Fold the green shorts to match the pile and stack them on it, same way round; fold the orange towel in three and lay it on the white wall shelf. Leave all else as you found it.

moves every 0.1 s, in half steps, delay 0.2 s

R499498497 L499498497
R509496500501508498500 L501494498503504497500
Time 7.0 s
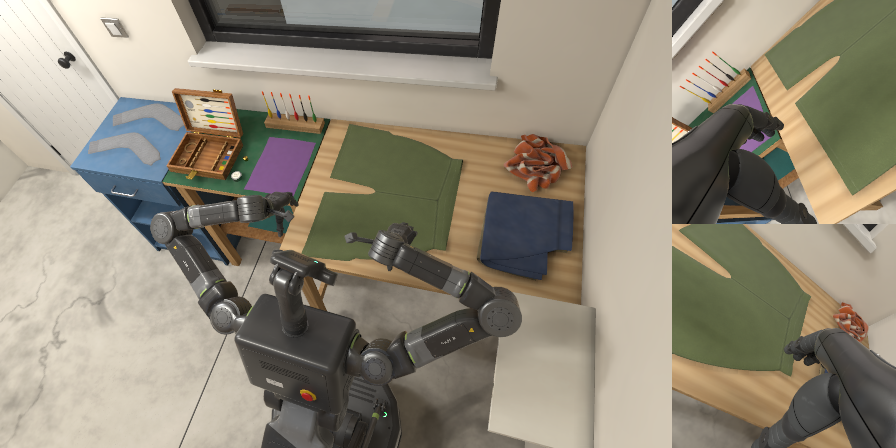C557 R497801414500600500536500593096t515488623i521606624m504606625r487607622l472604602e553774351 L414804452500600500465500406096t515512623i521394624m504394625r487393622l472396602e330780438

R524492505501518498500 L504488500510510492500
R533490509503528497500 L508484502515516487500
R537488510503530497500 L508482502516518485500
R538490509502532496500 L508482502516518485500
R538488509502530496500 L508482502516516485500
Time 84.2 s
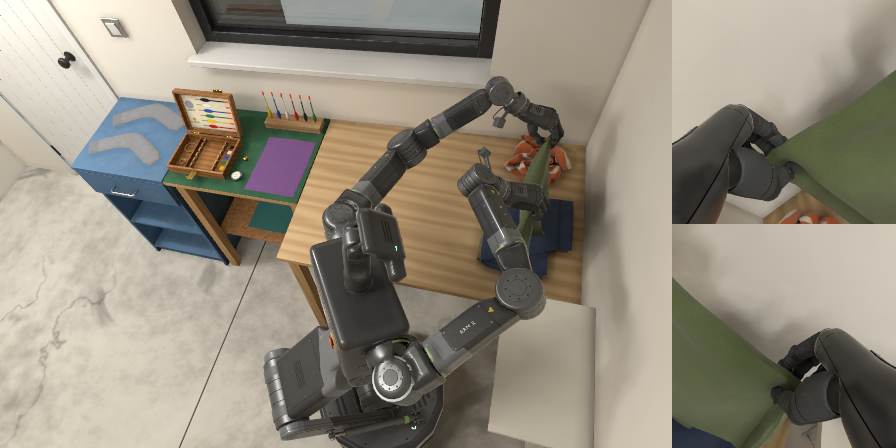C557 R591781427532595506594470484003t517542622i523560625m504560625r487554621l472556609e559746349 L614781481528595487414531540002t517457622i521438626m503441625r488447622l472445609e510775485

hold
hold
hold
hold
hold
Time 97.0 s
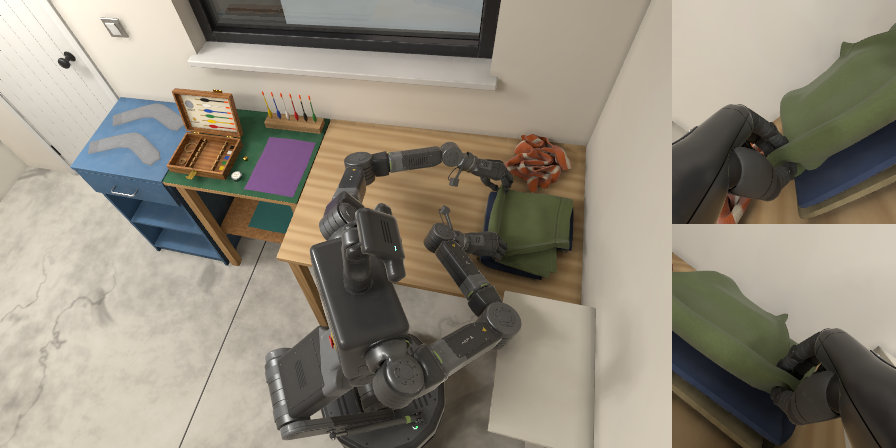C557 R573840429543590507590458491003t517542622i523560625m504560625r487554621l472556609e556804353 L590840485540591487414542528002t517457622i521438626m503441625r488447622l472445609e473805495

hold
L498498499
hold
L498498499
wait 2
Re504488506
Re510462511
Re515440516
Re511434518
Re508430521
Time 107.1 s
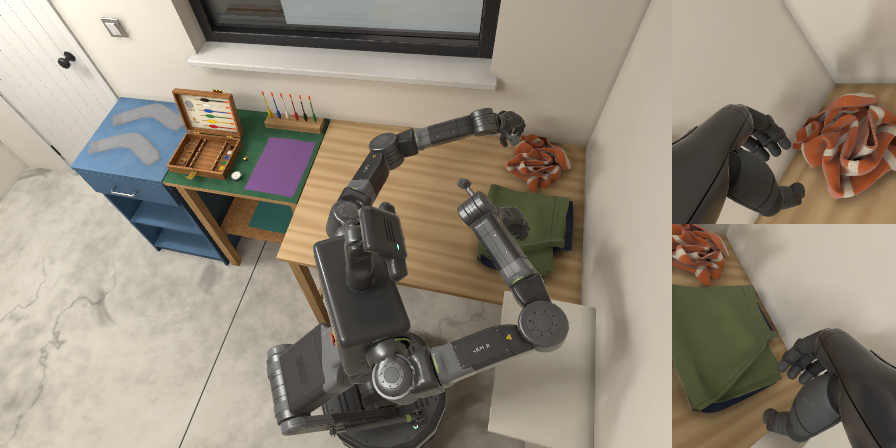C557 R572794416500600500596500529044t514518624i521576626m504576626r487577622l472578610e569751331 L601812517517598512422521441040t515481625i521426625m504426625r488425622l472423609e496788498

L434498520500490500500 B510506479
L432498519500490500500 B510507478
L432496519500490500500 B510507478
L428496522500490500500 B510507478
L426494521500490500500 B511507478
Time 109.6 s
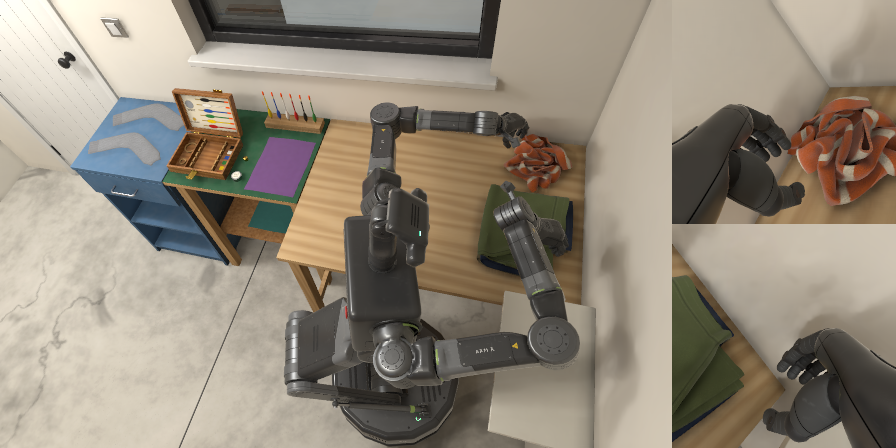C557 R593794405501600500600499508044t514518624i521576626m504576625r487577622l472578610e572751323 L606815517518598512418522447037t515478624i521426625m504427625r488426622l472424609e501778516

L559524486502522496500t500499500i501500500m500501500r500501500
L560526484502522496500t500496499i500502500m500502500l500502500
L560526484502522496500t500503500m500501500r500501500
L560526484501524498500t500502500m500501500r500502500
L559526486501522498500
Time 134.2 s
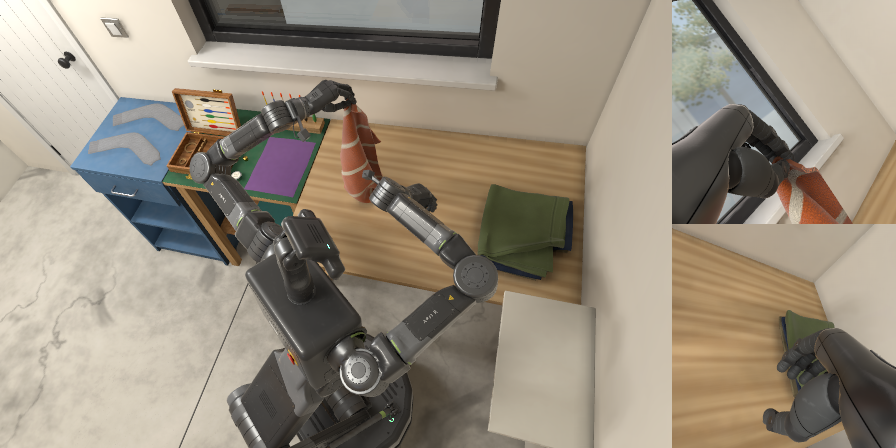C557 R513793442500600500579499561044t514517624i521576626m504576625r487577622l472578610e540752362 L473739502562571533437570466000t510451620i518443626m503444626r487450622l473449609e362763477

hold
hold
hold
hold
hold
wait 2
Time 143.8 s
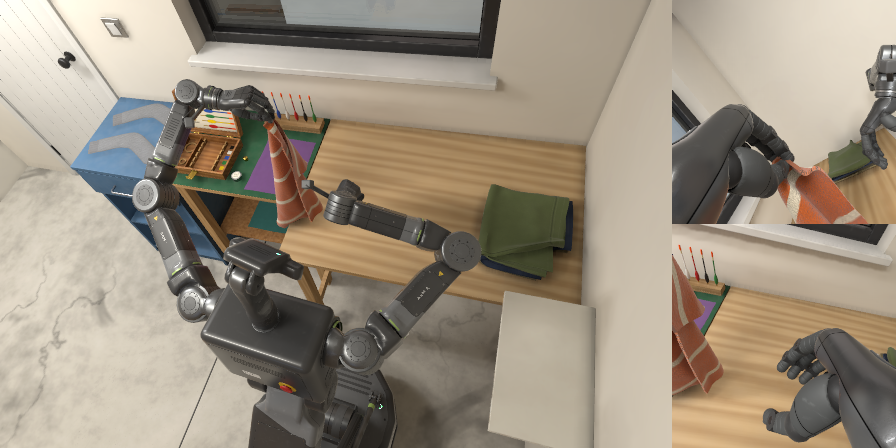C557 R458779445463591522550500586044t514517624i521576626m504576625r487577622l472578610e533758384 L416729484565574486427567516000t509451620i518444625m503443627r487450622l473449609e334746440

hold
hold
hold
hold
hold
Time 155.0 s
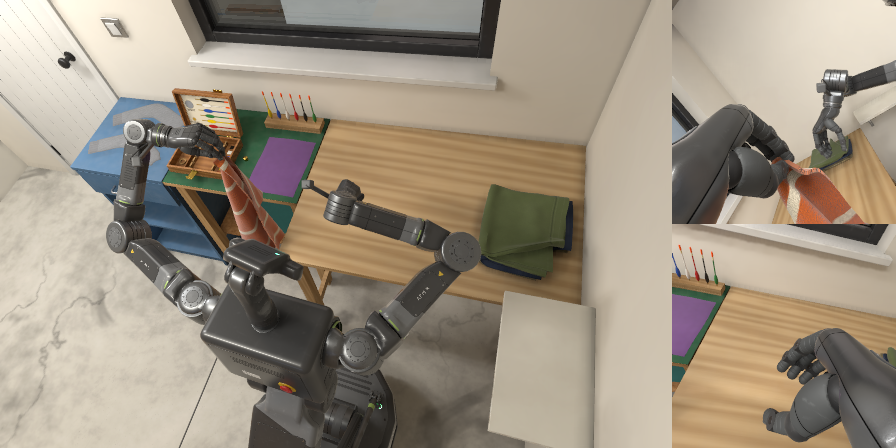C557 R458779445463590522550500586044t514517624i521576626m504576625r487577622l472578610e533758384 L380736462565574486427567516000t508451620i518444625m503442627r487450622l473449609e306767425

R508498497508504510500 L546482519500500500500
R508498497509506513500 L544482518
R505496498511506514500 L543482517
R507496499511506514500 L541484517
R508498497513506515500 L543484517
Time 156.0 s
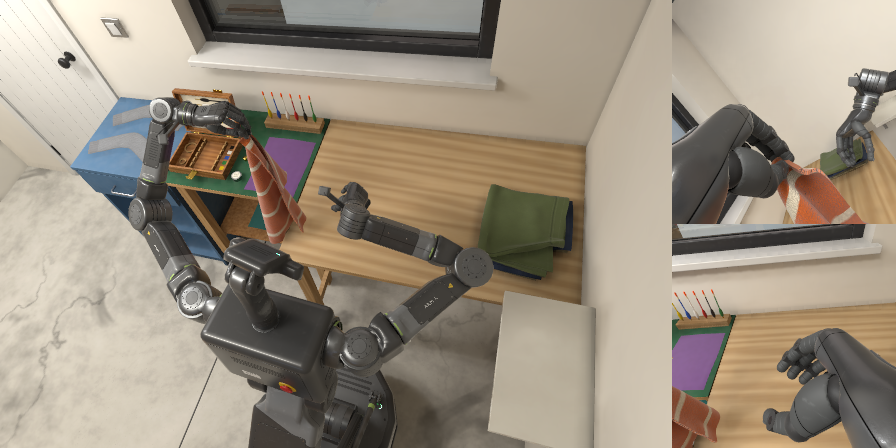C557 R460778446447574541559497581044t514517624i521576626m504576625r487577622l472578610e540767377 L401729473565574486427567516000t508451620i518444625m503442627r487450622l473449609e323762438

R509498500514506517500 L534498511501498498500
R507500499512506517500 L534496513
R507500499512506517500 L535498514500498500500
R509498500512508517500e510518483 L537498515
R507498499512508517500 L537498515
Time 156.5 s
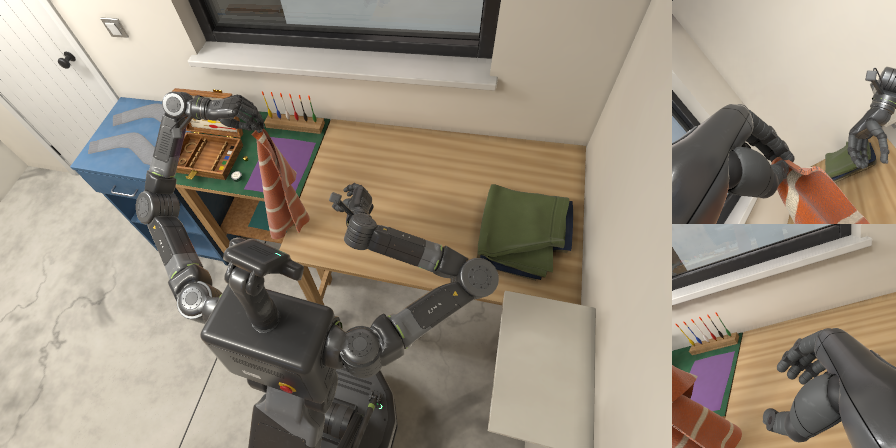C557 R462777447440560552564498577044t514517624i521576626m504576625r487577622l472578610e543774373 L409729477566574486427567515000t508451620i518444625m503442627r487450622l473449609e329759441

R507498499513506515500 L535496514500498500500
R505500498511506514500 L534498513
R505498498511506514500 L534498513
R504498500509504513500 L534498513503498499500
R504498500508504510500 L535496514
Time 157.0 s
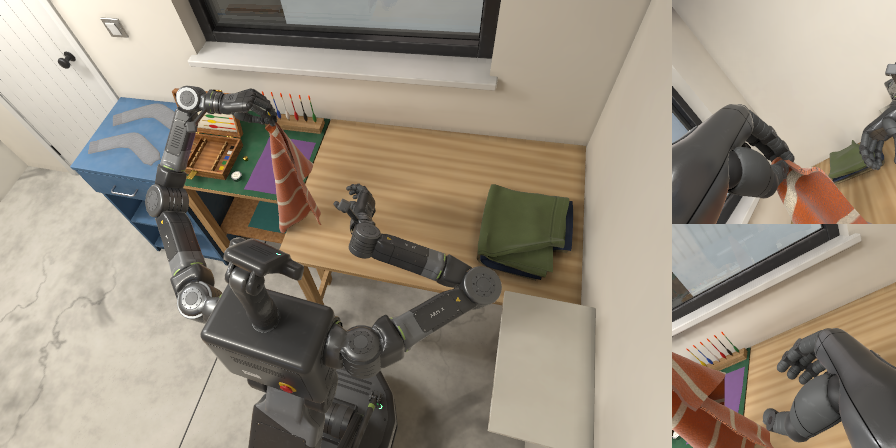C557 R463777448436546561569499573044t514517624i521576626m504576625r487577622l472578610e544779369 L418729482566574487427567513000t508451620i518444625m503442627r487450622l473449609e336758445

R503498497507504508500 L533496511500498500500
L521496507
R501498498
hold
hold
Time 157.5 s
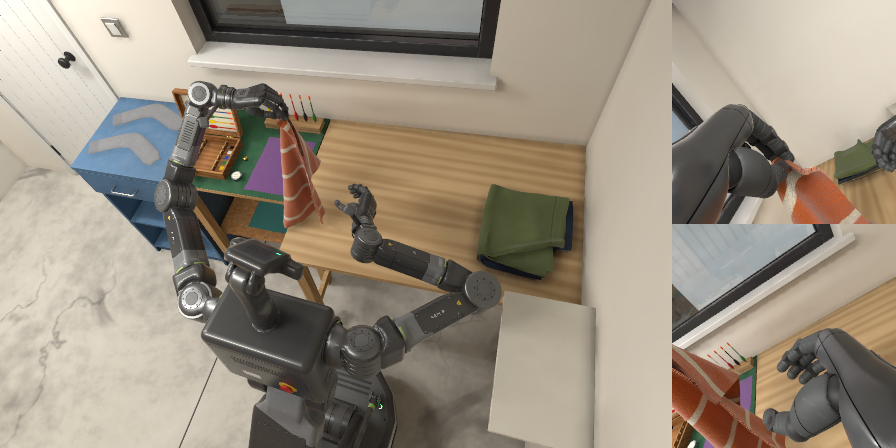C557 R464776448435538566571500571044t514517624i521576626m504576625r487577622l472578610e545784368 L426729485566574488427567513000t508451620i518444625m503442627r487450622l473449609e343756447

hold
hold
hold
hold
hold
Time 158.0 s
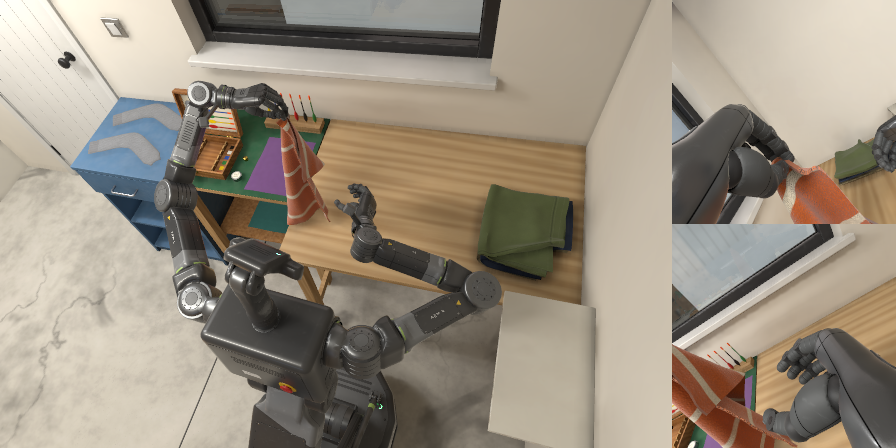C557 R464776448435538566571500571044t514517624i521576626m504576625r487577622l472578610e545784368 L426729485566574488427567513000t508451620i518444625m503442627r487450622l473449609e343756447

hold
hold
hold
hold
hold
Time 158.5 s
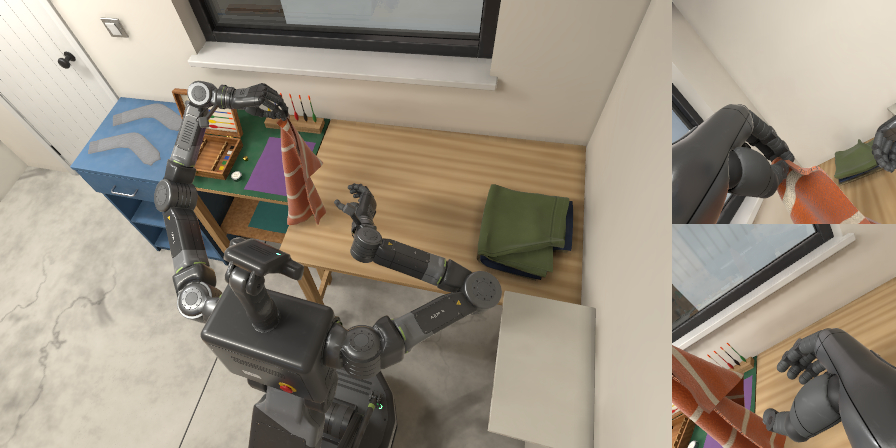C557 R464776448435538566571500571044t514517624i521576626m504576625r487577622l472578610e545784368 L426729485566574488427567513000t508451620i518444625m503442627r487450622l473449609e343756447

hold
hold
hold
hold
hold
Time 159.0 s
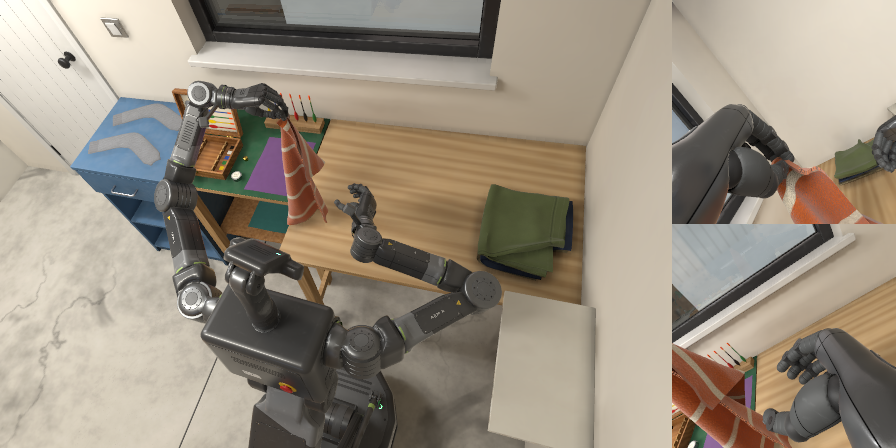C557 R464776448435538566571500571044t514517624i521576626m504576625r487577622l472578610e545784368 L426729485566574488427567513000t508451620i518444625m503442627r487450622l473449609e343756447

hold
hold
hold
hold
hold
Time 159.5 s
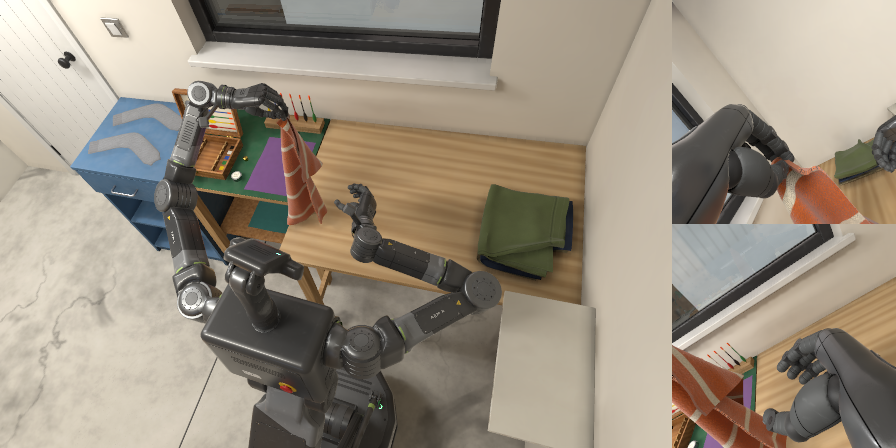C557 R464776448435538566571500571044t514517624i521576626m504576625r487577622l472578610e545784368 L426729485566574488427567513000t508451620i518444625m503442627r487450622l473449609e343756447

hold
hold
hold
hold
hold
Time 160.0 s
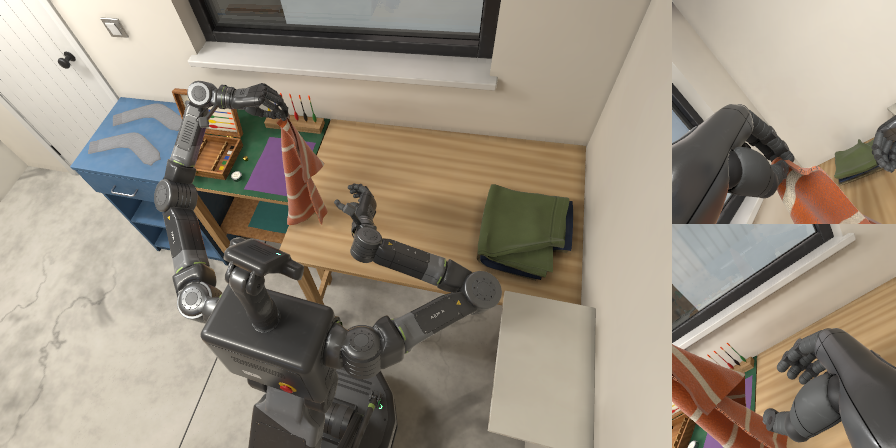C557 R464776448435538566571500571044t514517624i521576626m504576625r487577622l472578610e545784368 L426729485566574488427567513000t508451620i518444625m503442627r487450622l473449609e343756447

hold
hold
hold
hold
hold
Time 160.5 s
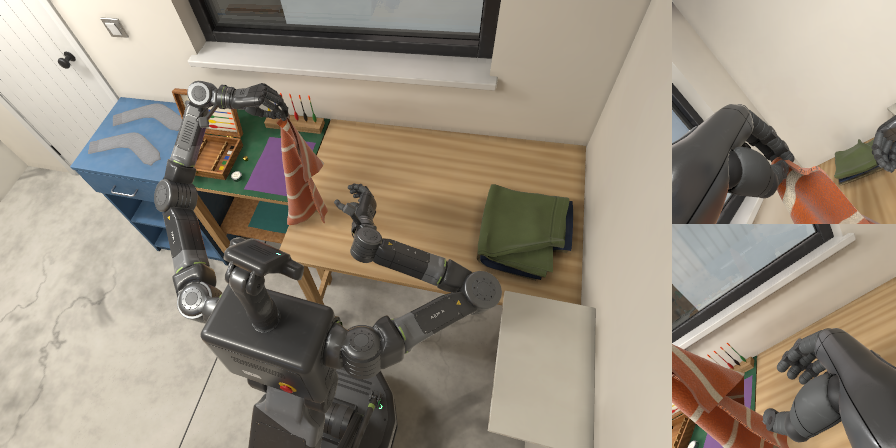C557 R464776448435538566571500571044t514517624i521576626m504576625r487577622l472578610e545784368 L426729485566574488427567513000t508451620i518444625m503442627r487450622l473449609e343756447

hold
hold
hold
hold
hold
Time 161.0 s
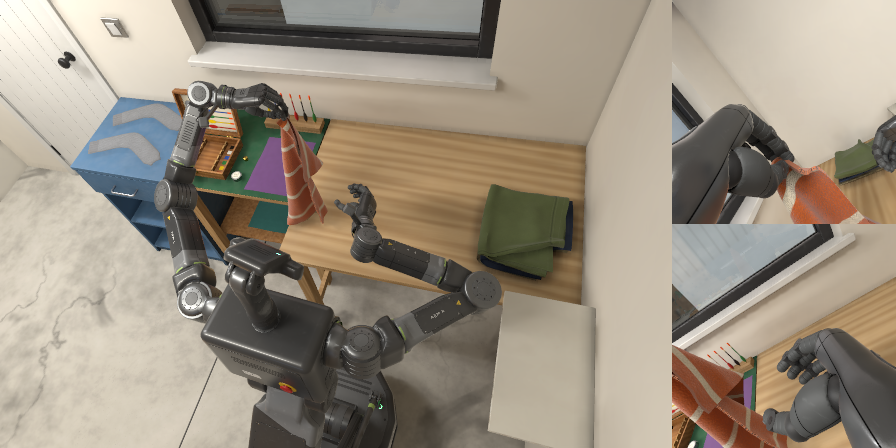C557 R464776448435538566571500571044t514517624i521576626m504576625r487577622l472578610e545784368 L426729485566574488427567513000t508451620i518444625m503442627r487450622l473449609e343756447

hold
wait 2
R482496505498506499500
R466492513498514499500
R455490517496518498500e450484585
R454488519496518498500e445476582
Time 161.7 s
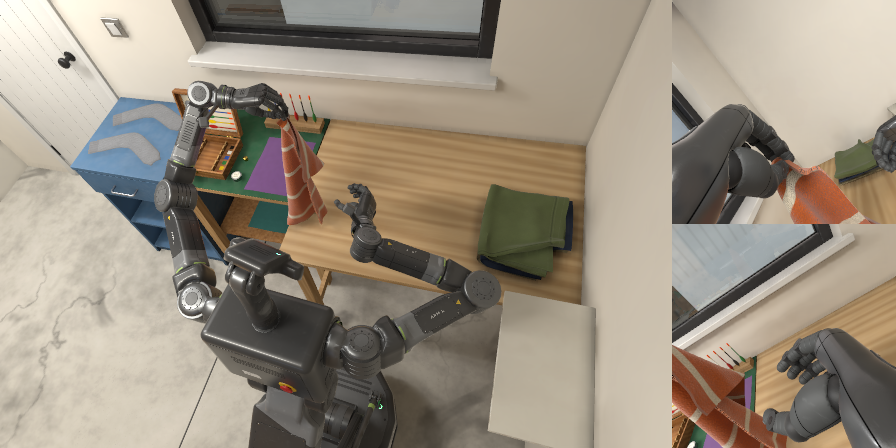C557 R463776449436538566572500570044t514517624i521576626m504576626r487577622l472578610e544783370 L426728485566574488427567513000t508451620i518444625m503442627r487450622l473449609e343756447

R455488517495518497500
R454490514495518496500t501500500i500499500
R456490515497516497500
R458490516497516497500
R458490516496518498500 L502498496
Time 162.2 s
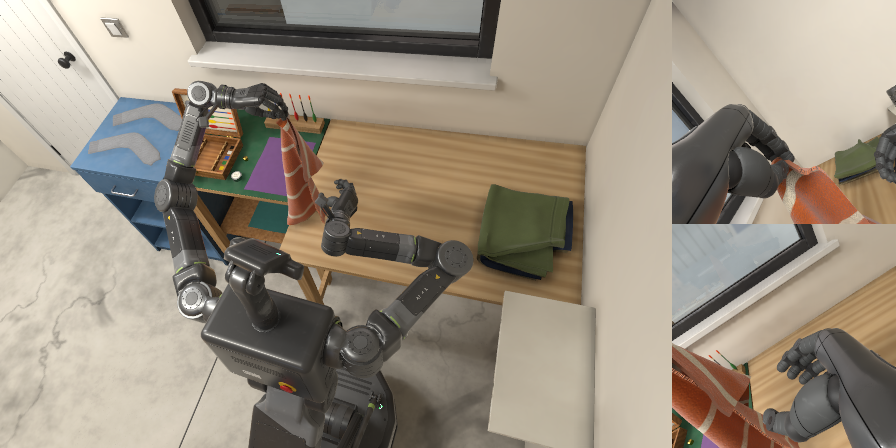C557 R452774454448542574582501558044t515518624i521576626m504576625r487577622l472578610e529779390 L425729485566574488427567513000t508451620i518444625m503442627r487450622l473449609e343756447

R456490515496518498500t500501500m500499500r500499500l500499500e429472549
R455488517496518498500
R459490517495516496500
R470498517496510498500
R485506517
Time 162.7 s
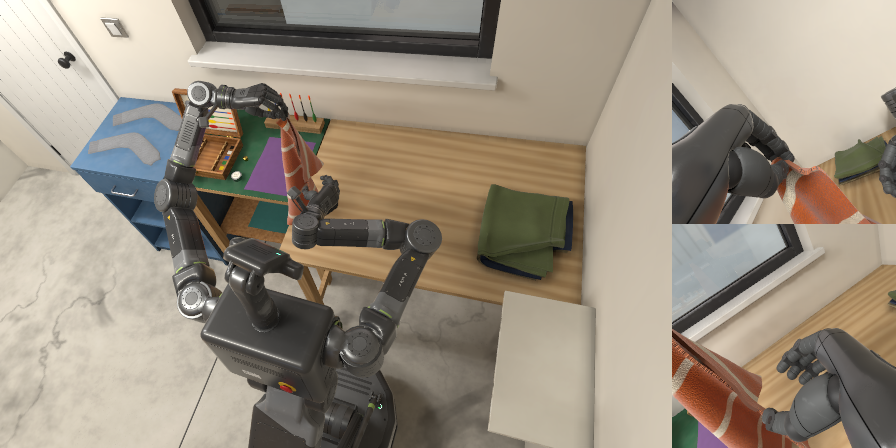C557 R441772459460545580590500544042t515518624i521576626m504575625r487576622l472578610e511773403 L425729485566574488427567513000t508451620i518444625m503442627r487450622l473449609e343756447

R493510519
R494510517
R492510518
R490512517
R491512520
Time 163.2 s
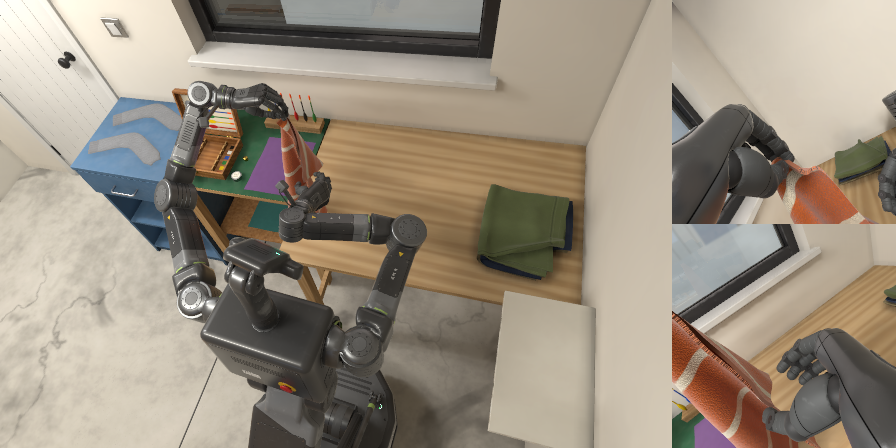C557 R436774464464547581591500540042t515518624i521576626m504575625r487576622l472578610e504773407 L426729485566574488427567513000t508451620i518444625m503442627r487450622l473449609e343756447

R492510518
R493510519e489498504
R494508517
R495504511
hold
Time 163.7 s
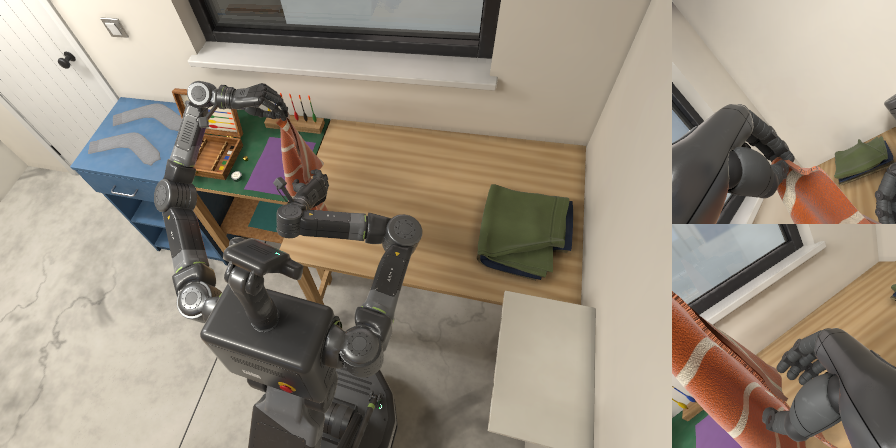C557 R434777470464547581591500541042t515518624i521576626m504575625r487576622l472578610e501774408 L425729485566574488427567513000t508451620i518444625m503442627r487450622l473449609e343756447

hold
hold
hold
hold
hold
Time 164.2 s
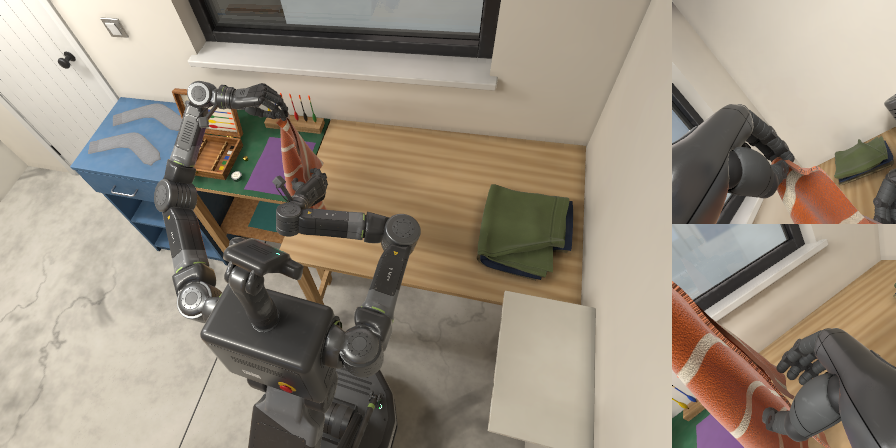C557 R433778471464547581591500541042t515518624i521576626m504575625r487576622l472578610e501774408 L425729485566574488427567513000t508451620i518444625m503442627r487450622l473449609e343756447

hold
hold
hold
hold
hold
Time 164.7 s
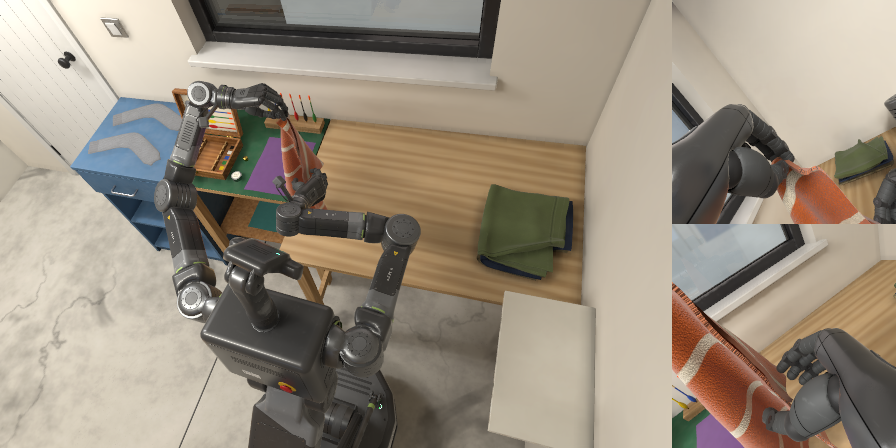C557 R433778471464547581591500541042t515518624i521576626m504575625r487576622l472578610e501774408 L425729485566574488427567513000t508451620i518444625m503442627r487450622l473449609e343756447

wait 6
Rt500501500i500498500r500497500l501497500
Rt500507499i500495499m500498499
Rt500502500i500497500m500498500r500499500l500500499
Rt500506499i500496499r500499500l500499500
Rt501513498i500493499m500496500r500497500l500497500
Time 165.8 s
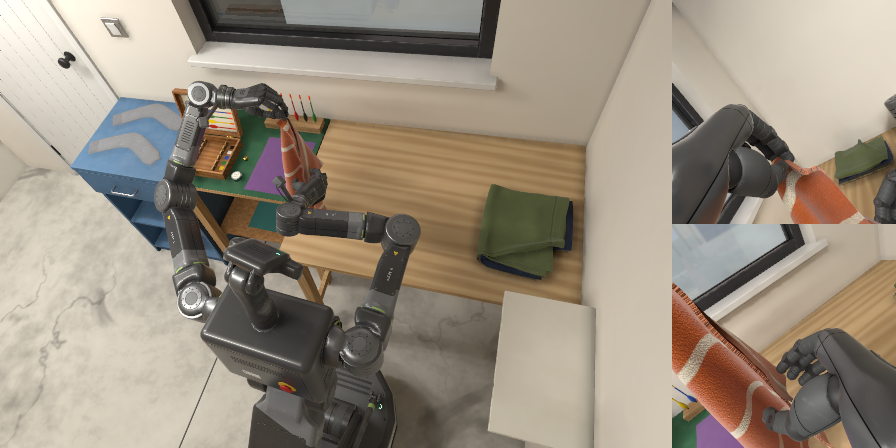C557 R433778471464547581591500541039t515520624i521574626m504575625r487574622l473575610e501774408 L425729485566574488427567513000t508451620i518444625m503442627r487450622l473449609e343756447

R503498499t500502500i500498500m500496500
Rt500505499i500497500m500497499r500497500
Rt499495501i500502501m500499500
Rt499498501i500499500m500498500r500498500l500498500
Rt500499500m500500501r500497500l500497500
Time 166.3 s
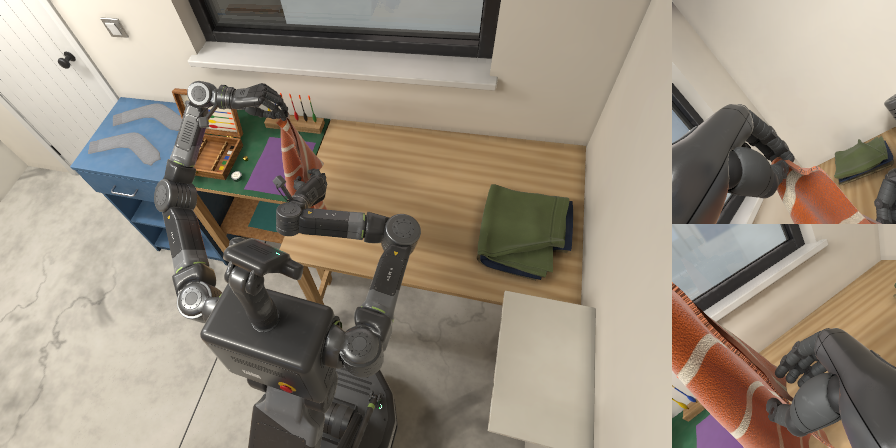C557 R433778472464547581591500541026t516528623i521568625m504570625r487570622l473572609e501774408 L425729485566574488427567513000t508451620i518444625m503442627r487450622l473449609e343756447

Rt501510498i500494499m500497500l500497500
Rt500499500i500501500m500499500
Rt500507499i500496499m500497499
Rt499496502i500501501m500499500
Rt500503500i500498500m500499500r500497500l500497500
Rt500497501i500501501r500498500l500498500
Rt500503500i500498500m500499500r500497500l500497500
Rt501513496i500493498m500496499r500499500
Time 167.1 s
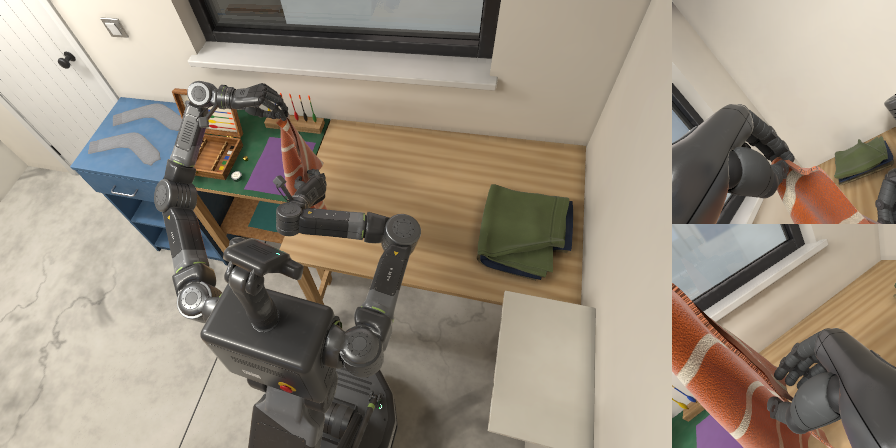C557 R433778472464547581591500541020t515531624i521565625m504566625r487565622l472567609e501774408 L425729485566574488427567513000t508451620i518444625m503442627r487450622l473449609e343756447

Rt500500501i500498500m500497500
Rt500505498i500496499r500495500l500495500
Rt499495502i500502501r500498500l500497500
Rt500501500i500499500r500496500l500496500
R503498499t501511497i500495499m500497499r500497500
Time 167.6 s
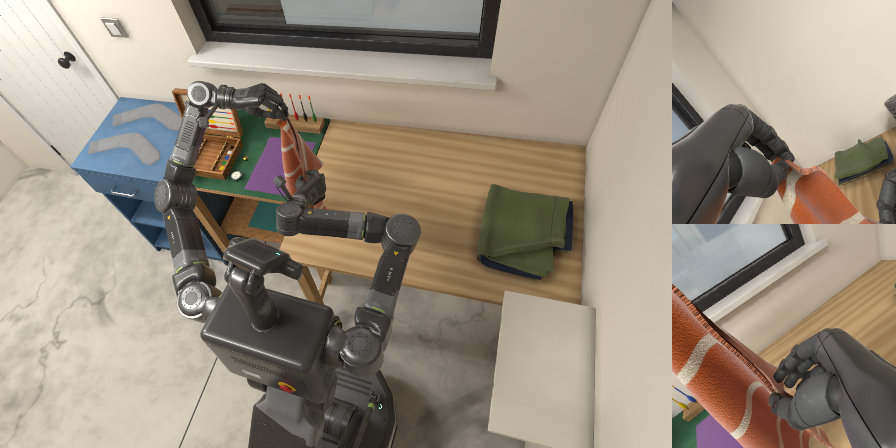C557 R433778472464547581591500541011t515536623i521560625m504563625r487562622l472563610e501774408 L425729485566574488427567513000t508451620i518444625m503442627r487450622l473449609e343756447

Rt503524491i499488496m500493498l500498500
Rr500498500l500498500
Rt502517492i499489496m500495498r500498500l500498500
Rt503519490i500486495m500495498r500497500l500497500
Rt503521489i500485494
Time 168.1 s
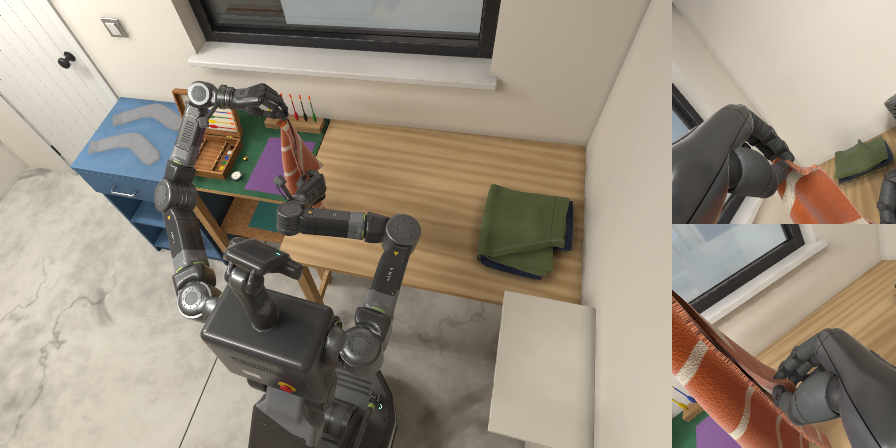C557 R433778472464547581591500541000t516544621i520558624m504558624r487558622l472560610e501774408 L425729485566574488427567513000t508451620i518444625m503442627r487450622l473449609e343756447

Rt503523488i499484494m501494498
Ri499483493r500499500l500499500
R501498498t503524487r500499500
Ri499482493m500494498l500499500
Rr500499500
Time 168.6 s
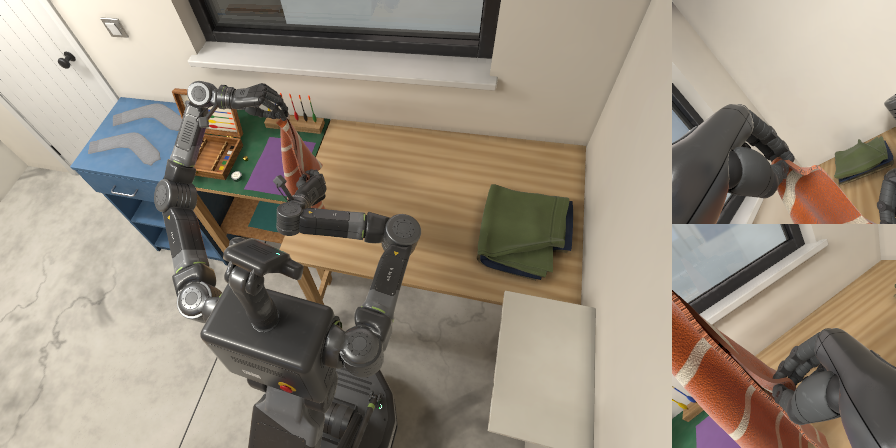C557 R433778472464547581591500541000t517545621i522558625m504557623r487555622l472557610e501774408 L425729485566574488427567513000t508451620i518444625m503442627r487450622l473449609e343756447

R502498496l500499500
Rt503525487i498482493m500494498r500499500
Rr500499500l501499500
Ri498481492m501493497
Rt503526486i499480492r500498500l500498500
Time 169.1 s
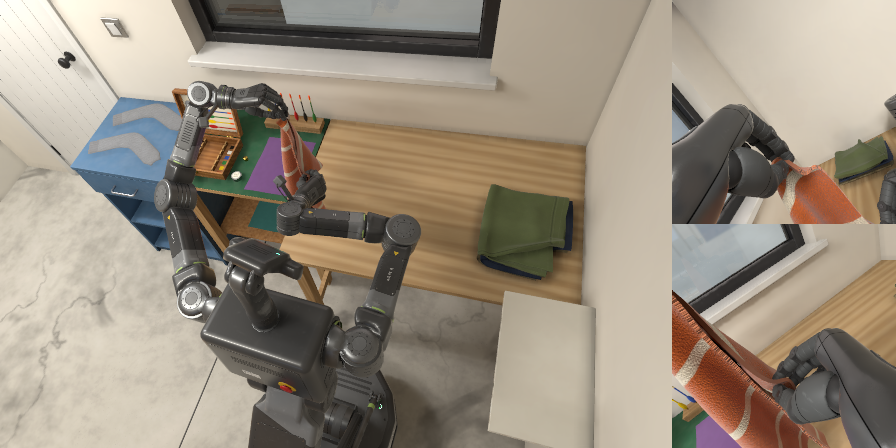C557 R433778472464547581591500541000t516545622i521558625m503556624r487554622l472556610e501774408 L425729485566574488427567513000t508451620i518444625m503442627r487450622l473449609e343756447

hold
hold
Rt503526486m500492497
hold
hold
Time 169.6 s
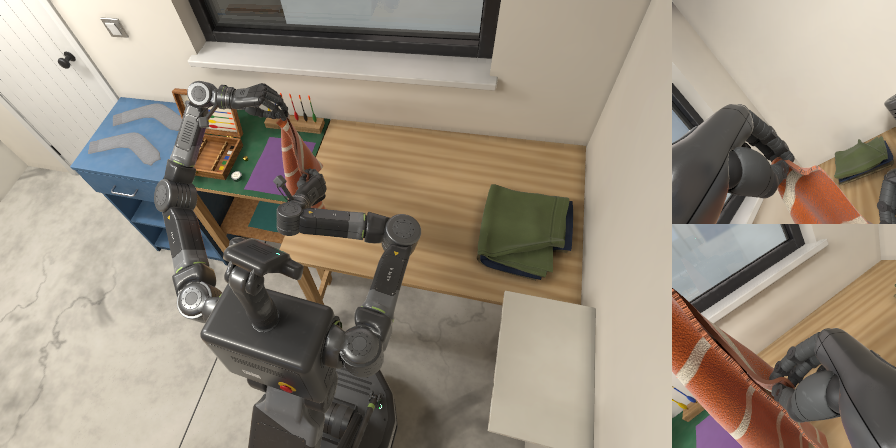C557 R433778472464547581591500541000t517546622i525557625m504556624r487552622l472554610e501774408 L425729485566574488427567513000t508451620i518444625m503442627r487450622l473449609e343756447

Rr500499500l500499500
Rm501493497
hold
hold
hold
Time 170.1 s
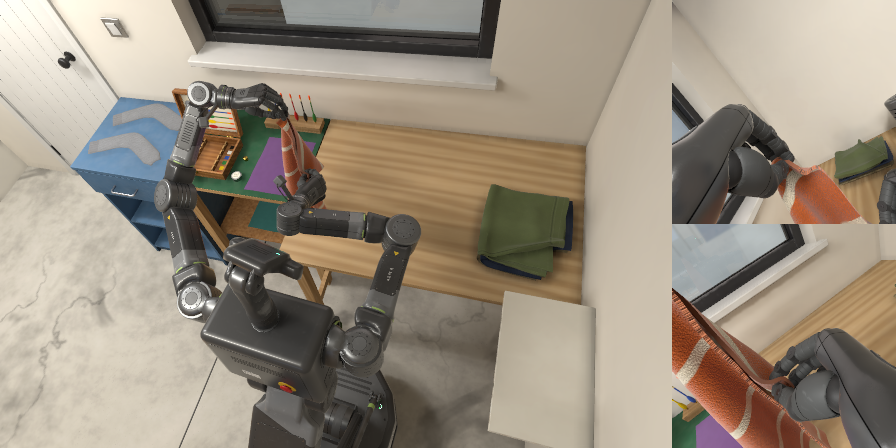C557 R433778472464547581591500541000t517546622i525557626m504554624r487551622l472553610e501774408 L425729485566574488427567513000t508451620i518444625m503442627r487450622l473449609e343756447

hold
hold
hold
hold
hold
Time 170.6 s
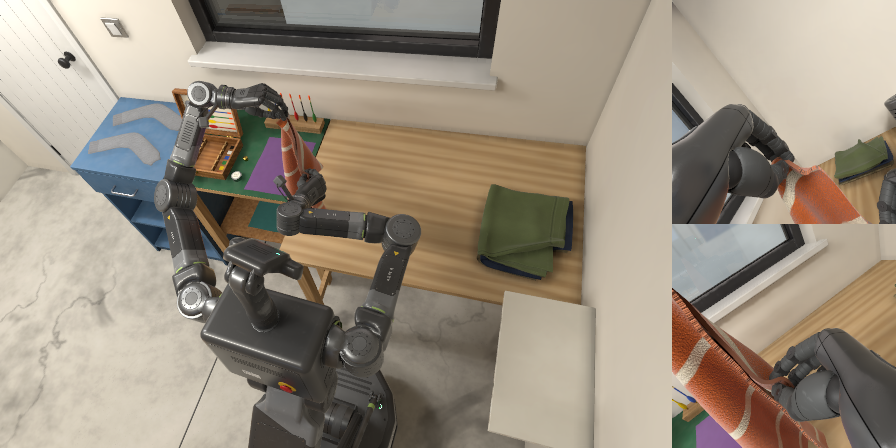C557 R433778472464547581591500541000t517546622i525557626m504554624r487551622l472553610e501774408 L425729485566574488427567513000t508451620i518444625m503442627r487450622l473449609e343756447

hold
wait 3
R503498497
R512494497500498496500 L503498497
R521492497499496493500 L504498500500502500500
R530488496500494491500 L506500501502504501500
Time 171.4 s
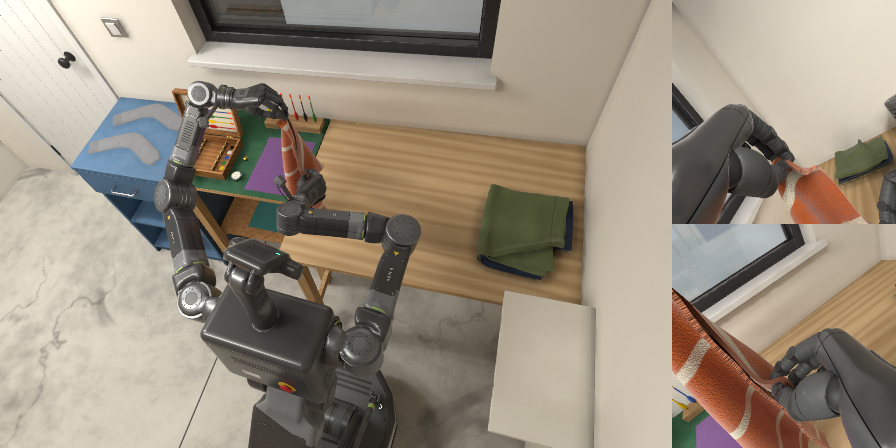C557 R434778472464547580591500541000t517546622i525557626m504554624r487551622l472553610e502774408 L425729485566574488427567513000t508451620i518444625m503442627r487450622l473449609e343756447

R535486496501494489500 L506500501502504501500
R539482496500494487500 L505498503502504501500
R538482498500492487500e538480480 L505498503499504502500
R539478496500492487500 L507500503499504502500
R541478497498492486500 L509502504501504503500
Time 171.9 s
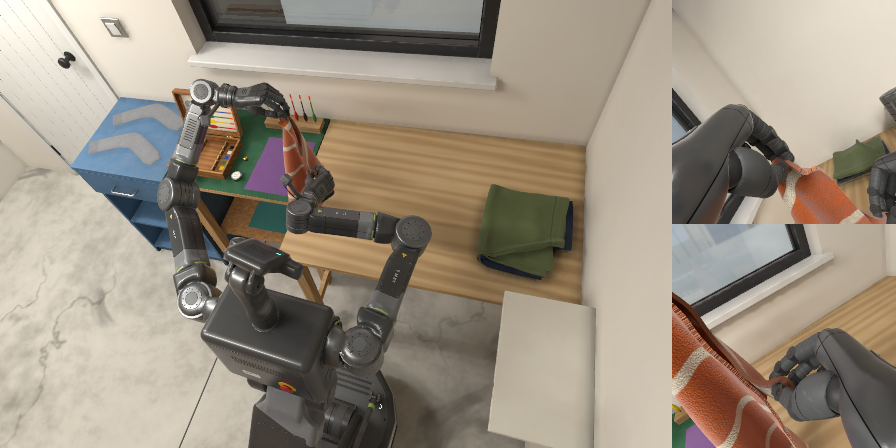C557 R441776472465551579589493545000t517546622i525557626m504554624r487551622l472553610e508772405 L426729486565575487427567515000t508451620i518444625m503442627r487450622l473449609e345756447

R543474498499492484500 L507502503502506501500
R544472500499490484500 L507500503502506501500
R544472500499490484500 L509500504502506501500
R544470500499490484500e537472468 L509500504501504503500
R544466500499490482500e535470468 L509502504499506502500
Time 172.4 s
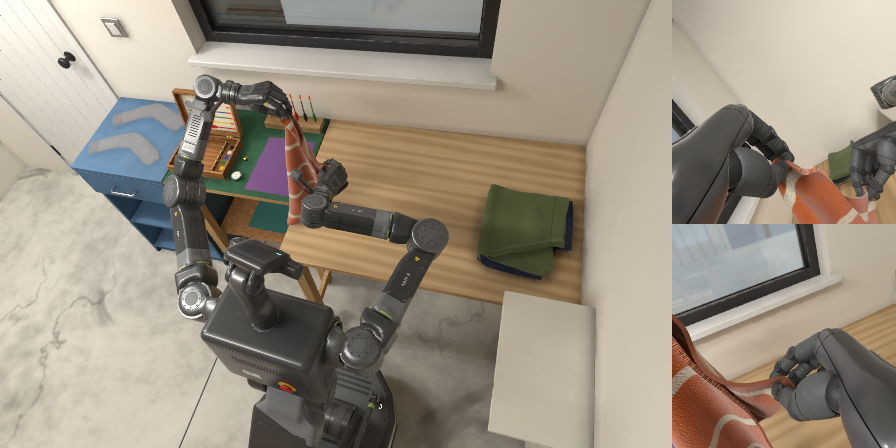C557 R451771472466556575584482551000t517546622i525557626m504554624r487551622l472553610e518768399 L428730488564575484427566518000t508451620i518444625m503442627r487450622l473449609e350754448

R543466502498490481500 L508500506499506502500
R542464504498490481500 L508502506501506503500
R542464504499490482500 L508500506502506501500
R542462504499490482500 L509502504502506501500
R540462505498490481500 L509502504501506503500
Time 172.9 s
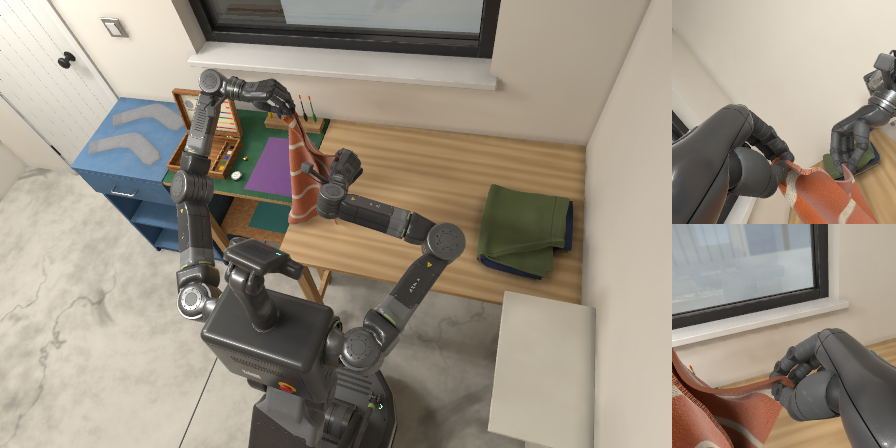C557 R462764473469563571575471559000t517546622i525557626m504554624r487551622l472553610e527761391 L430731490562576481427565522000t508451620i518444625m503442627r487450622l473449609e358751449

R538458504498490481500 L509502504501506503500
R535460505499490482500 L508500506
R534458507499490482500 L506502505501504503500
R532460508499490482500e511476481 L504500500501504503500
R530460507499490482500 L504500495e534484489
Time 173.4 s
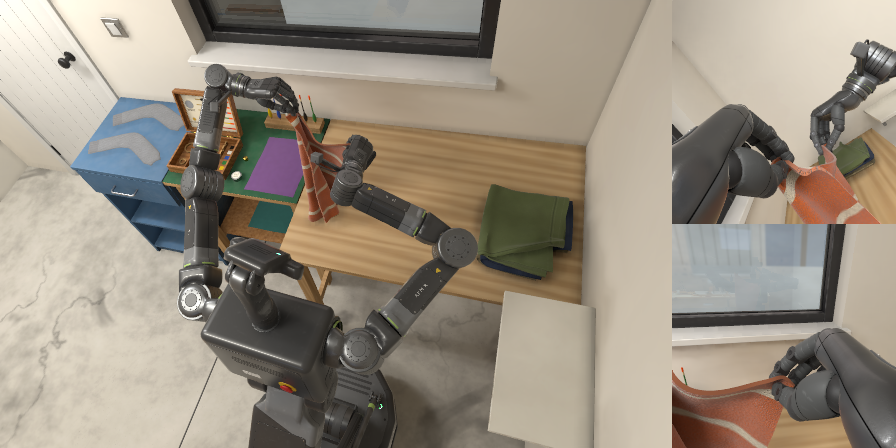C557 R472754475473568568564460566000t517546622i525557626m504554624r487551622l472553610e532757385 L432732493560577479427564526000t508451620i518444625m503442627r487450622l473449609e367746448

R526462505500492485500 L501500494e508500497
R514476502500494491500
hold
hold
hold
